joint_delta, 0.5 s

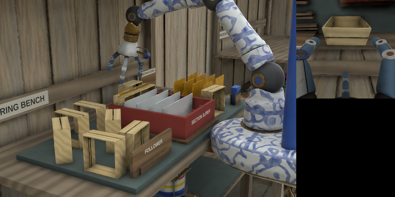R joints 18 34 27 78 -20 58 -46, 650 -9 1019, 26 -3 -97, 51 85 12, 132, tips 0 -74 147, 64 37 147, -64 37 147. Torso joints 506. Base. Camera -281 1339 1373, 50 -82 -27, -86 -51 -1

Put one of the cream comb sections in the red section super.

R498515494513497475508501t500501500i500500500m500500500 B500500500
